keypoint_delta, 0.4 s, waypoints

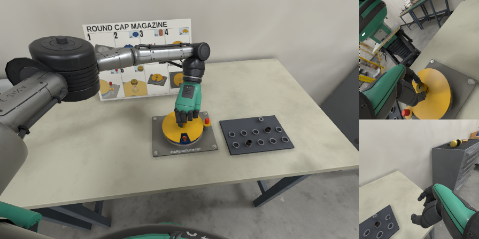R 496 383 253, -46 71 53, 75 -1 66, 25, tips 15 19 124, 15 75 126, 6 43 74, -10 40 66, -21 39 59. L 6 452 366, 0 100 -1, 26 1 97, 13, tips 16 -27 124, 15 -65 126, 7 -45 62, -10 -43 56, -22 -42 51. Base. Head 13 49. Camera 531, -1 78 63, 100 1 0

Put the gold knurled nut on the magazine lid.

R499500499t500500500i500500500m500500500r500500500l501500500 L499499499504500486492501523t501480494i503519494m500500500r500501500l501501501
